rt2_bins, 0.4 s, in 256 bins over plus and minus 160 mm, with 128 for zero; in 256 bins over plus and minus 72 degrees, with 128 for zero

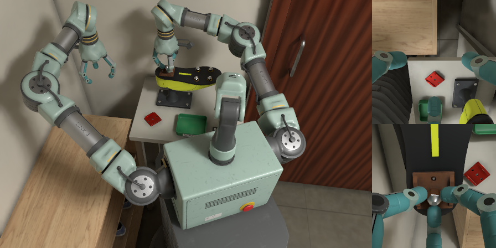R 556 2 195, 0 0 -100, -54 84 0, 18, tips 0 -18 145, 15 8 145, -14 8 145. L 540 263 244, 0 0 -100, 100 8 0, 72, tips 0 44 146, 38 -22 147, -38 -21 147. Base. Camera -371 238 1069, 57 -20 -79, -31 -95 1

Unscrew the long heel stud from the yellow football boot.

0 128 128 126 128 128 47 214 128 124 131 134 131 132 122 131 132 128 128 128 128 128 128 126 128 128 128 128 128 128 128 128 128 128 128 128
